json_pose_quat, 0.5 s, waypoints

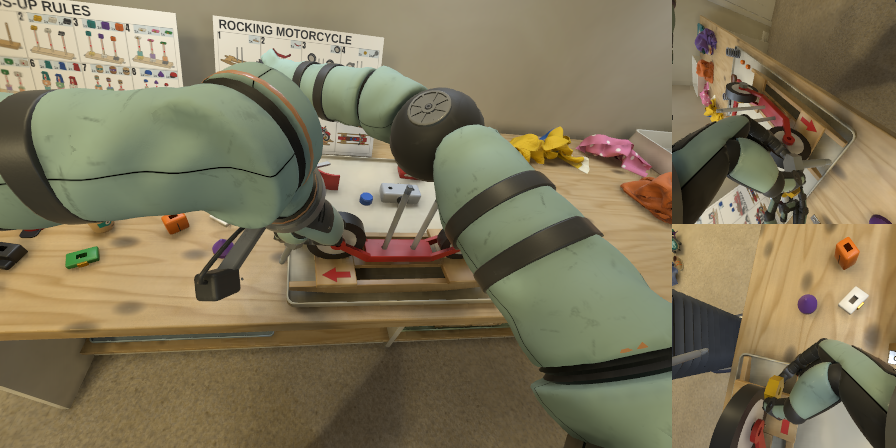R 559 -152 118, -84 -34 -42, 20 53 -83, 12, tips 13 22 104, 13 56 105, 5 37 53. L 451 -114 178, 55 16 -82, 19 93 31, 10, tips 14 -24 105, 13 -55 105, 6 -38 53. Base. Head -25 31. Camera 238 -38 454, 58 -36 -73, -39 -91 13
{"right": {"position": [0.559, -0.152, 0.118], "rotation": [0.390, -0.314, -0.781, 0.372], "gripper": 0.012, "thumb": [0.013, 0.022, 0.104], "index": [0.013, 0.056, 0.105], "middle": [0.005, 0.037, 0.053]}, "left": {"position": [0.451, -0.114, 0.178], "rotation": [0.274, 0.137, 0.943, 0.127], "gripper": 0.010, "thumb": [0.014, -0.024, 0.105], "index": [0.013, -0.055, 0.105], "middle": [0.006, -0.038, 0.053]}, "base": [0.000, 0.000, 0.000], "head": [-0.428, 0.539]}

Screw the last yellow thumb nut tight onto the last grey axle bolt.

{"right": {"position": [0.560, -0.152, 0.118], "gripper": 0.000, "thumb": [0.013, 0.036, 0.100], "index": [0.014, 0.043, 0.101]}, "left": {"position": [0.433, -0.132, 0.157], "rotation": [0.433, 0.332, 0.814, 0.201], "gripper": 0.000, "thumb": [0.014, -0.037, 0.101], "index": [0.015, -0.042, 0.101], "middle": [0.006, -0.038, 0.052]}, "head": [-0.426, 0.539]}
